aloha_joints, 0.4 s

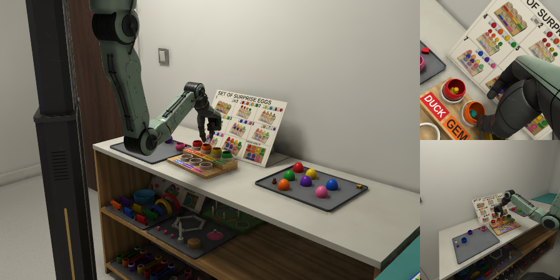R joints -42 6 111 1 -80 -2, 453 369 875, 0 0 -100, 72 69 0, 21, tips 19 28 148, 20 84 149, 8 52 85, -13 49 77. Torso joints 668. Camera 45 -1455 1468, 21 93 -31, 97 -23 -1
[-0.737, 0.106, 1.939, 0.016, -1.398, -0.027, 0.18, 0.019, 0.028, 0.148, 0.020, 0.084, 0.149, 0.008, 0.052, 0.085, -0.013, 0.049, 0.077, 0.668]

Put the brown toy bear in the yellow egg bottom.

[-0.497, 0.078, 1.963, 0.159, -1.400, -0.232, 0.18, 0.020, 0.029, 0.148, 0.020, 0.084, 0.149, 0.008, 0.052, 0.089, -0.013, 0.049, 0.079, 0.668]
